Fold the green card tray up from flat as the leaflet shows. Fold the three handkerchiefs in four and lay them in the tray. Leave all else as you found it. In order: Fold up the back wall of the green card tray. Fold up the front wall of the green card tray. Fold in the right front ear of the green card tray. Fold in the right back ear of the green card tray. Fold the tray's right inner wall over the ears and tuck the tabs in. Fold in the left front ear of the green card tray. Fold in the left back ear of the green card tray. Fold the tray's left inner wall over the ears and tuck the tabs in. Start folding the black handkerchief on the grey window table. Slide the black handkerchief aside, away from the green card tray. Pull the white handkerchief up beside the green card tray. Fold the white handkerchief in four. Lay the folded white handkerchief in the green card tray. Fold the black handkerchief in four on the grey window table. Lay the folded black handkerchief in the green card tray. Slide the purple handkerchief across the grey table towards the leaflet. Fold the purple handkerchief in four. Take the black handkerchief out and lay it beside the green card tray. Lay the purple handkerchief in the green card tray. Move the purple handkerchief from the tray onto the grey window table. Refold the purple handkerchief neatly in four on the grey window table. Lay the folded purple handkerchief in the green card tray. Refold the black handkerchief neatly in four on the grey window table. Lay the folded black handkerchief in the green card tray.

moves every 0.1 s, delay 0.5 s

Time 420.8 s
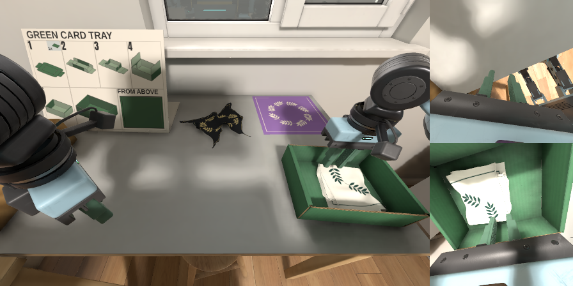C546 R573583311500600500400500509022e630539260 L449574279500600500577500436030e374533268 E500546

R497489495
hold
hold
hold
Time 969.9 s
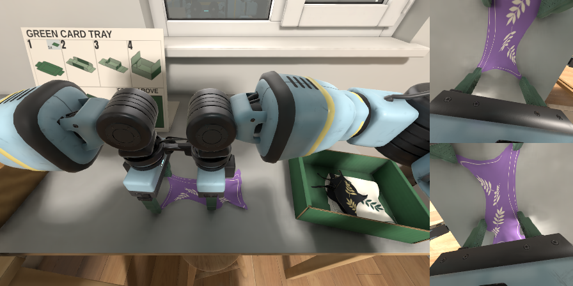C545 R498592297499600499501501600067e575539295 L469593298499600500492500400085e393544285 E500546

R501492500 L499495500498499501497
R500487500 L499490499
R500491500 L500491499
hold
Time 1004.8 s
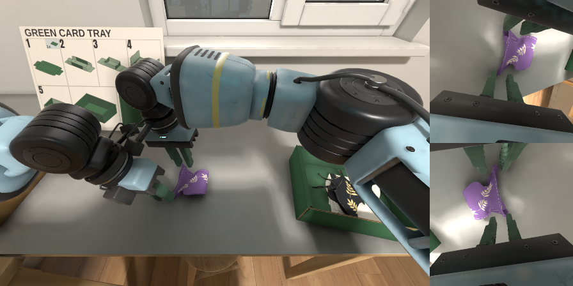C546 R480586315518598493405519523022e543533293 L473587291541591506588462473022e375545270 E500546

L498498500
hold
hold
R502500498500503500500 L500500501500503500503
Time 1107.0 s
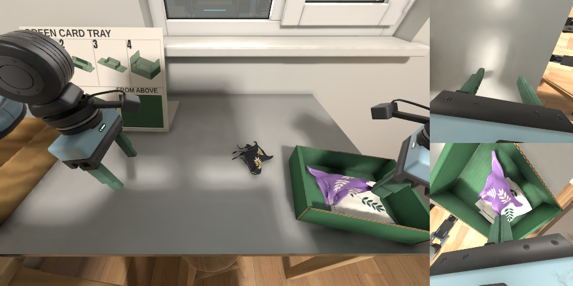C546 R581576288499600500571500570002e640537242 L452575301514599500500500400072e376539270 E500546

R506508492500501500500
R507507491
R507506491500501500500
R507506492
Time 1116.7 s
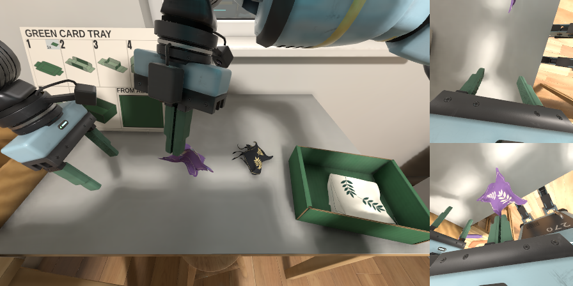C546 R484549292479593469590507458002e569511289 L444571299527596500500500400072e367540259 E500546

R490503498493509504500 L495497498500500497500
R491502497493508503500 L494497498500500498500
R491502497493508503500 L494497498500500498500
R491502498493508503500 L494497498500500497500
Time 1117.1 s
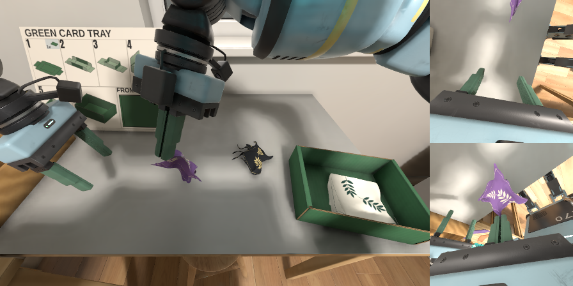C546 R480550290472588463585506448002e569514290 L442570298530595500500500400072e364540255 E500546

R492502499494507503500 L495498499
R494502499496505502500 L497499499500500499500
R497501499 L499499500
R499500499499501500500
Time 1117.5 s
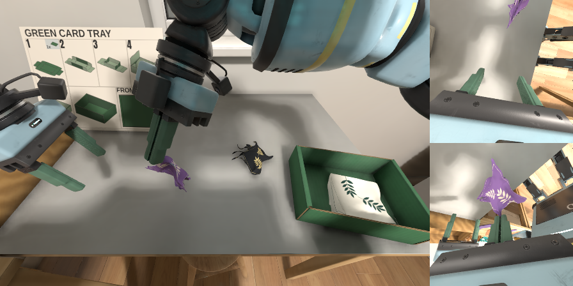C546 R475551289461582457577503436002e569517292 L439569297534594500500500400072e362540252 E500546

L500500500
hold
hold
hold
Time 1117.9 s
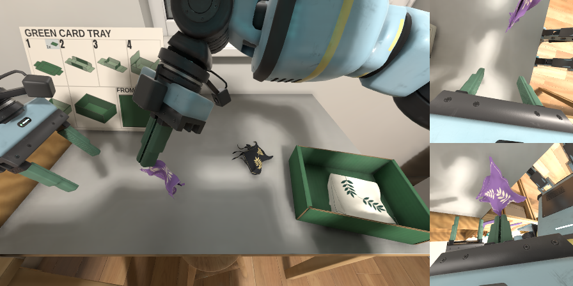C546 R472552289454577455571500429002e570520292 L437568297537593500500500400072e361540249 E500546

hold
hold
hold
hold
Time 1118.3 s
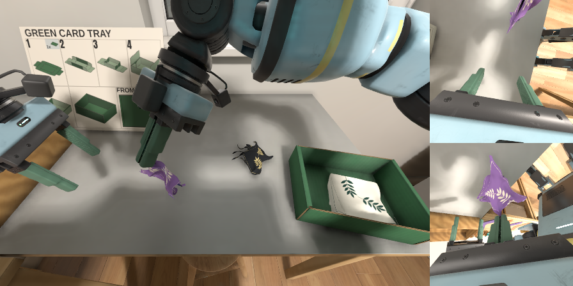C546 R472552288454577455570500429002e570521292 L437568297537593500500500400072e361540249 E500546

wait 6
R499502499
R497505497
R495509495499500501500
R494511494
R494512494498500502500e499504501
R495512495e500504501
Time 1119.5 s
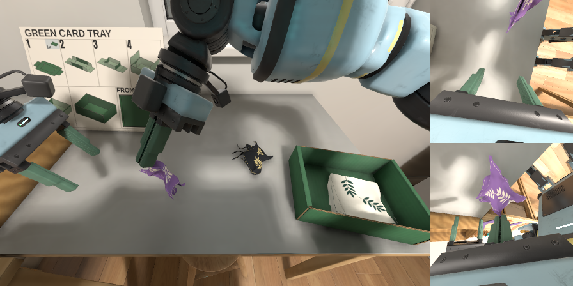C546 R472552288454577455570500429002e570521292 L437568297537593500500500400072e361540249 E500546

R499511499
R503512503
R506512506
R507511507
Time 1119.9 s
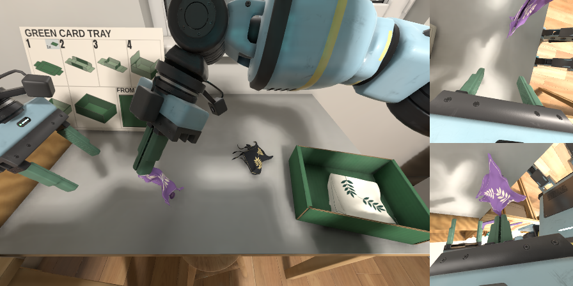C546 R470555287454576454570500429002e570523293 L437568297537593500500500400072e361540249 E500546

R508509508
R509508509
R510507510
R510506510
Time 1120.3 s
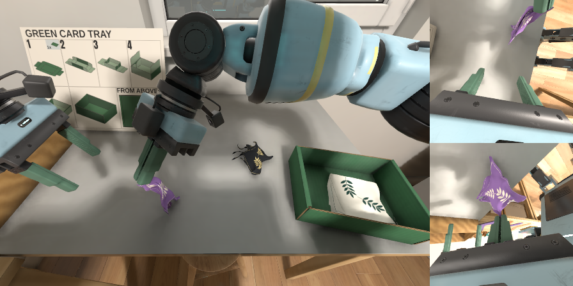C546 R469561286453575453571500429002e570525294 L437568297537593500500500400072e361540249 E500546

R510506509
R510507509
R509507510
R509507510
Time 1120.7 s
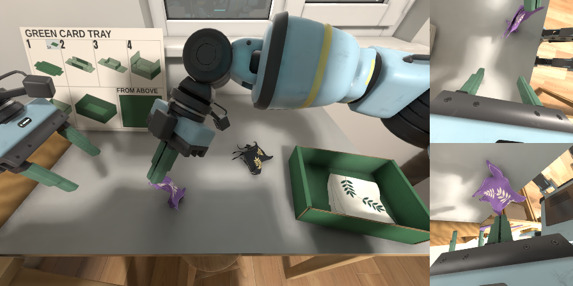C546 R473565289453574453570500429002e573528294 L437568297537593500500500400072e361540249 E500546

R509508509
R509508509
R510508510
R510508509
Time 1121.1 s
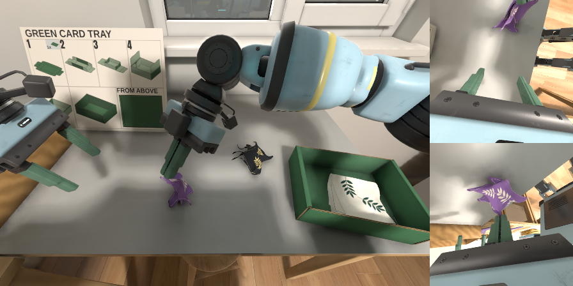C546 R477568294452574453570500429002e576531294 L437568297537593500500500400072e361540249 E500546

R509508509
R509508509
R509508509
R509508509
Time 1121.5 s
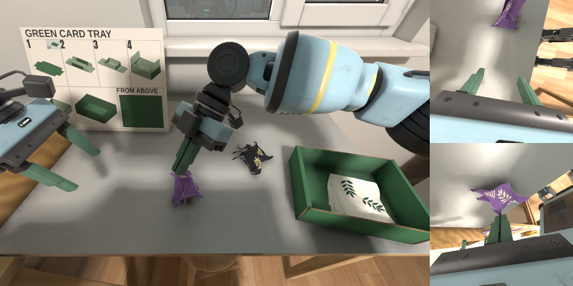C546 R481571298452574453570500429002e578533294 L437568297537593500500500400072e361540249 E500546

R509509509
R509509509e503503500
R508509508e502501500
R508509508
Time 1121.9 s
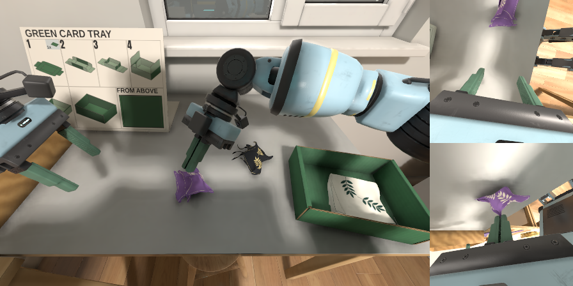C546 R485574302452574453570500429002e580536293 L437568297537593500500500400072e361540249 E500546

R509509508
R509510508
R508510508
R508511508
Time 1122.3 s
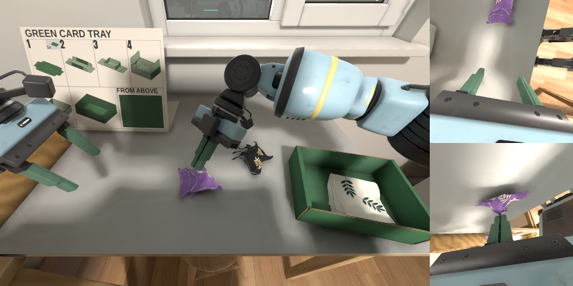C546 R489578306452574453570500429002e582538293 L437568297537593500500500400072e361540249 E500546

R507511508
R506511507
R505509505
R504507503
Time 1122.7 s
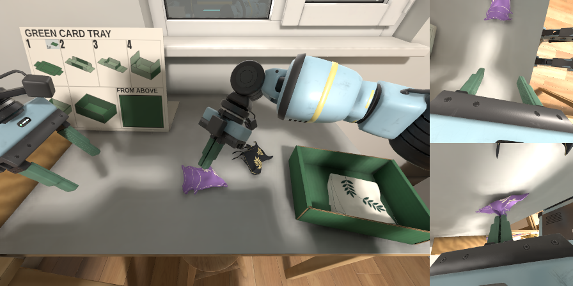C546 R493582309452574453570501429002e583540293 L437568297537593500500500400072e361540249 E500546

R502504502
hold
hold
R501499501
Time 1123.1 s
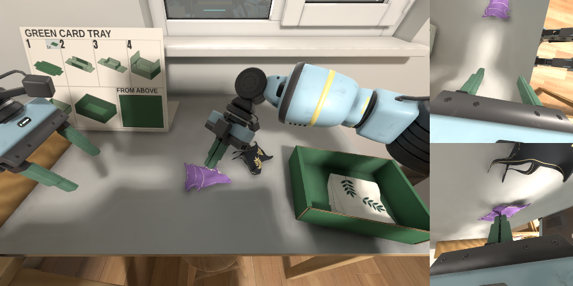C546 R496587313452574453570501429002e584542293 L437568297537593500500500400072e361540249 E500546

R502498502
R504498504
R504499504500500500514
R503500503
R503499503500500500508
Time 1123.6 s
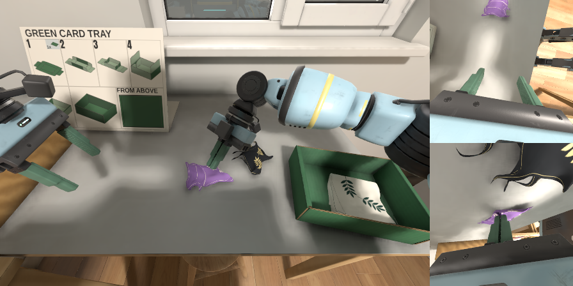C546 R497588314452574453570501429002e584544293 L437568297537593500500500400072e361540249 E500546

R503495504
R504491504500500499500
R505485504502500497500
R504482504505500495500
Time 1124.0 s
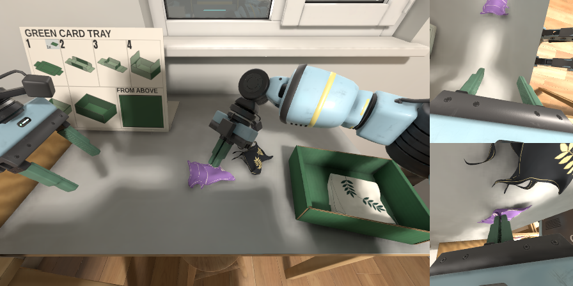C546 R498588315452574453570501429003e585543292 L437568297537593500500500400072e361540249 E500546

R502487503
R501496501501500498503
Re499496500
hold
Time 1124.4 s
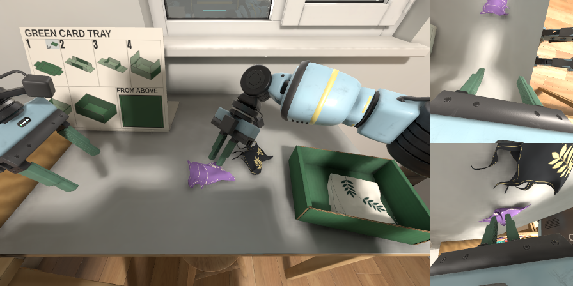C546 R500586316453575453570500429018e585542292 L437568297537593500500500400072e361540249 E500546

hold
hold
R498500499500500500496 L506502502500500499497
R497499497500500500492 L514504504500499499500
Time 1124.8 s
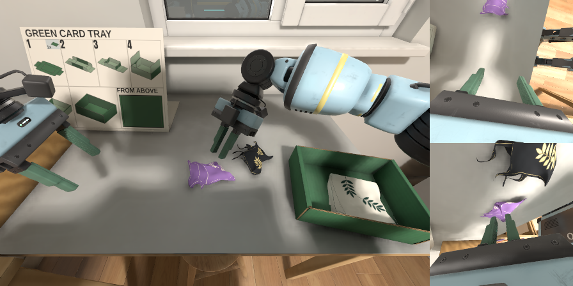C546 R501581317456579457570500429019e585538293 L437568297537593500500500400072e361540249 E500546

R495499495 L522507507500499499500
R494500493500500501496 L528509509500499499495
R494501492 L531510510500499498500
R494501493 L531510510500498498497
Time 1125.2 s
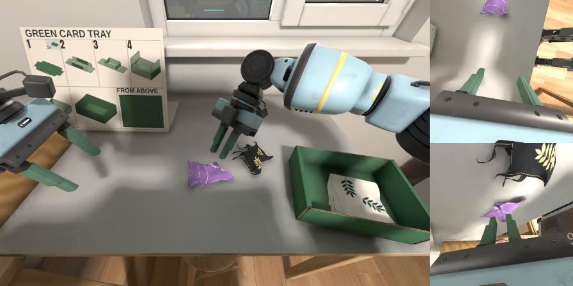C546 R501581318457579457570500429021e584537292 L437568297537593500500500400072e361540249 E500546

R494501493 L531510510500498498500
R494502493 L531510510500499498500e516503522
R495503494 L530510510500499498500e517501521
R495504494500500500492 L530510510500498498495
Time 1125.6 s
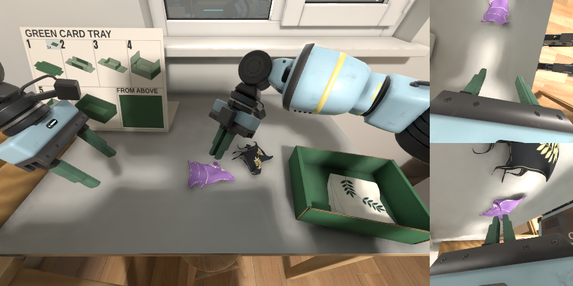C546 R499581315456579457570500429008e584537292 L446571299539592500501500400064e364542256 E500546

R495505495 L531510510
R496506496 L530510510500499499500
R497506497 L530511510501499498500
R497507497 L529513508501499498500
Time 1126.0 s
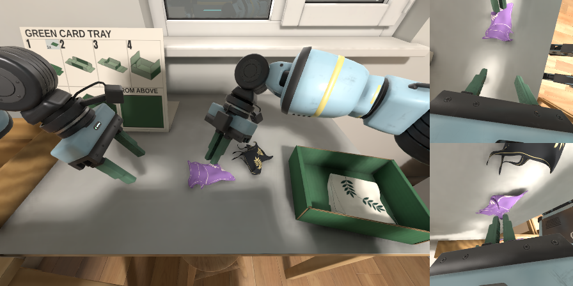C546 R497581312456579457570500429008e584537292 L460575303541591500503499400061e372544266 E500546

R498508497 L525518505500499499500
R500509499e500501500 L519521503500499499497
R501508500 L511520502
R500505501 L505516500
